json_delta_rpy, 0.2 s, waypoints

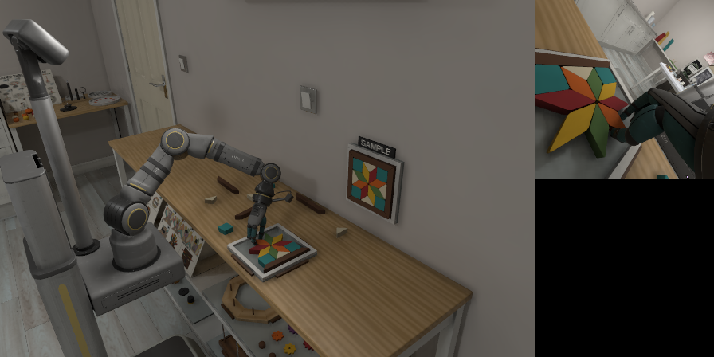R 392 -199 29, -3 -1 -100, -93 -38 3, 9, tips 13 24 104, 13 54 106, 5 36 62. Base. Camera -152 -1101 764, 50 75 -44, 82 -57 -5

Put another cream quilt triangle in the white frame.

{"arm": {"position": {"x": -0.8, "y": 0.9, "z": 0.9}, "grip": 0.14, "thumb": {"thumb_x": 0.0, "thumb_y": -2.0, "thumb_z": 0.0}, "index": {"index_x": 0.0, "index_y": 3.0, "index_z": 0.0}, "middle": {"middle_x": 0.0, "middle_y": 0.1, "middle_z": 0.3}}, "base": {"forward": 0.0, "left": 0.2, "turn_left": 0.0}}
